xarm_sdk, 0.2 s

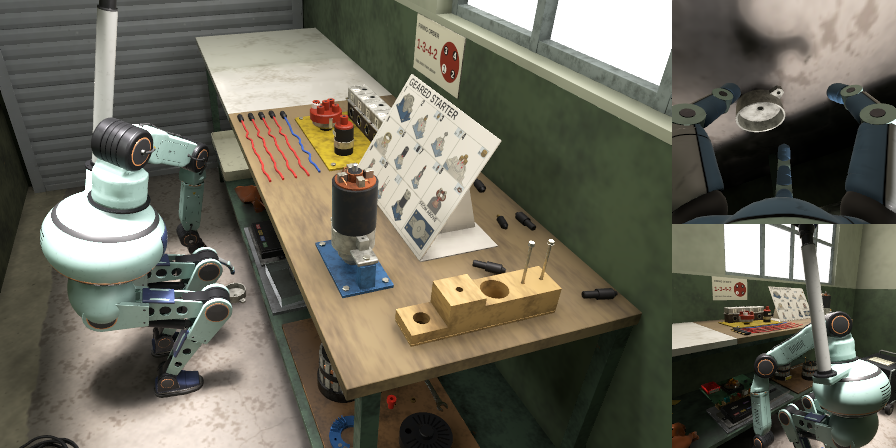R 210 347 100, 36 11 -93, 72 61 35, 106, tips 0 -62 147, 53 30 147, -53 30 147. Base. Camera 81 -1484 1509, 27 79 -55, 95 -32 0
arm.set_servo_cartesian([210.3, 346.5, 100.4, 159.5, 7.9, 127.3])
arm.set_gripper_position(634)
arm.move_thumb(0.0, -61.6, 147.0)
arm.move_index(52.7, 30.2, 146.6)
arm.move_middle(-52.6, 30.4, 146.9)
base.move(0.0, 0.0, 0.0)

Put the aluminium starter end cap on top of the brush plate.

arm.set_servo_cartesian([238.6, 316.5, 84.6, 165.2, 3.4, 119.9])
arm.set_gripper_position(637)
arm.move_thumb(0.0, -61.7, 146.9)
arm.move_index(53.0, 30.4, 146.5)
arm.move_middle(-52.8, 30.6, 146.8)
base.move(-0.1, 0.0, 0.0)
